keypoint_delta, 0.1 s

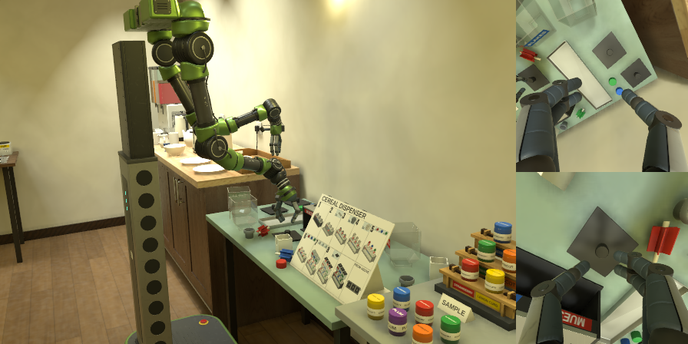R 104 664 1998, -1 100 0, -87 -1 49, 34, tips 0 -26 145, 12 24 146, -12 25 147. L 80 424 2365, 0 100 0, 30 0 95, 57, tips 0 38 146, 12 -37 147, -12 -37 147. Base. Camera 1494, -1 22 98, 100 4 0

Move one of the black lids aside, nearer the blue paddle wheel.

R500506500500500499500500499t500500500i500500500m500500500 L500500500501500504498500496t500500501i500500500m500500500 B500500500
